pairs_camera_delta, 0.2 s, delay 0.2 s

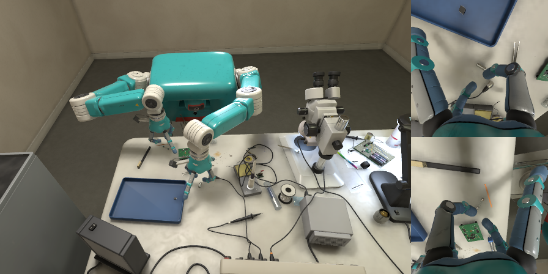R -174 13 999, 4 71 71, 79 -45 41, 17, tips 0 -15 112, 94 0 110, 0 15 111, -92 0 112. L -19 149 865, 1 74 67, -87 -32 36, 20, tips 0 17 111, 96 0 108, 0 -16 111, -96 0 109. Camera 760, -3 -71 -71

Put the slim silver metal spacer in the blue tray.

R: position x=+0 y=+0 z=+0 rotation rx=+0.0 ry=+0.0 rz=+0.0 grip=-1 thumb thumb_x=+0 thumb_y=+0 thumb_z=+0 index index_x=+3 index_y=+0 index_z=-2 middle middle_x=+0 middle_y=+0 middle_z=+0 ring ring_x=-4 ring_y=+0 ring_z=-4 | L: position x=+0 y=+12 z=+10 rotation rx=+1.7 ry=+0.5 rz=-0.6 grip=+1 thumb thumb_x=+0 thumb_y=-1 thumb_z=+0 middle middle_x=+0 middle_y=+0 middle_z=+0 ring ring_x=+0 ring_y=+0 ring_z=+0
